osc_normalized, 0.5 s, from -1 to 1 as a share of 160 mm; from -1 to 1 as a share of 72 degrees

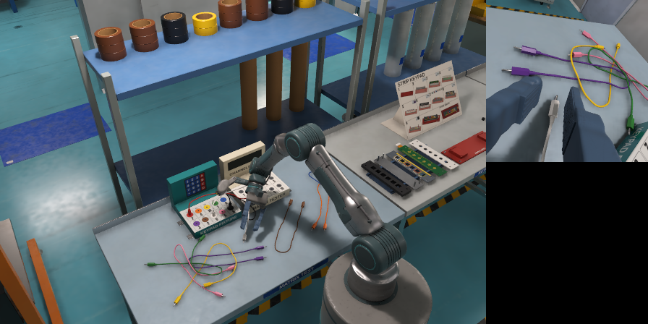R 522 171 60, -50 67 -55, 69 69 21, 32. Base. Camera -483 817 1347, 65 -42 -63, -57 -82 -3

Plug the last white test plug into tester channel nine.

[-0.019, 0.018, -0.105, 0.001, 0.001, 0.011, 0.52, 0.000, 0.000, 0.000]
